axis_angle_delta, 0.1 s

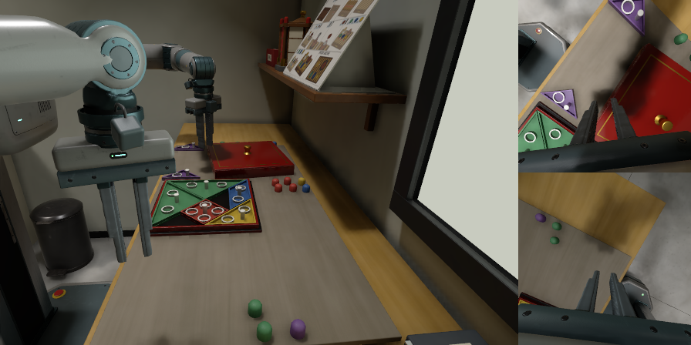R 469 -438 969, 0 0 -100, -95 -32 0, 22. L 538 229 909, 0 4 -100, 67 74 3, 28. Base. Camera 597 -801 1247, 12 91 -40, 99 -12 4

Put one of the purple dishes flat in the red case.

right position: 0.0 0.0 0.0; rotation: -1.00 -0.02 -0.01 0.2
left position: -2.4 8.1 0.0; rotation: -0.53 0.58 0.62 0.9
base: 0.0 0.0 0.0
